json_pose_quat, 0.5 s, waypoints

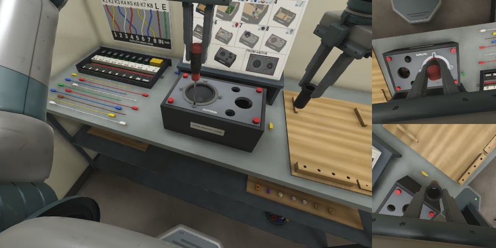R 594 -170 1036, 0 0 -100, -86 -51 0, 41. L 521 141 1108, 0 0 -100, -3 100 0, 28. Base. Camera 128 26 1322, 60 22 -77, 34 -94 0
{"right": {"position": [0.594, -0.170, 1.036], "rotation": [0.002, 0.870, -0.494, 0.000], "gripper": 0.041}, "left": {"position": [0.521, 0.141, 1.108], "rotation": [0.002, 0.013, -1.000, 0.001], "gripper": 0.028}, "base": [0.000, 0.000, 0.000]}

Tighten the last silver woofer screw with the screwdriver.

{"right": {"gripper": 0.031}, "left": {"position": [0.522, 0.142, 1.107], "rotation": [-0.001, -0.355, -0.935, 0.000], "gripper": 0.018}}
